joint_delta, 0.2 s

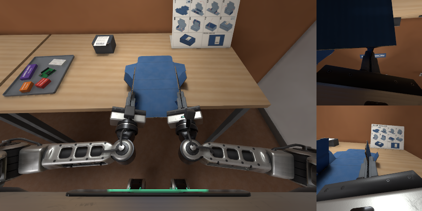R joints 25 35 -83 121 -62 -82 -106, 413 -86 118, 100 2 1, 2 -96 29, 2. L joints 29 36 -87 122 -60 -88 -104, 411 104 117, 100 3 0, -3 96 29, 2. Torso joints 417. Base. Head 0 55. Camera 112 0 479, 57 0 -82, 0 -100 0

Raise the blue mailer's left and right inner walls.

R505482495489507494454498 L502484491487495497461498 B500500500 E500500
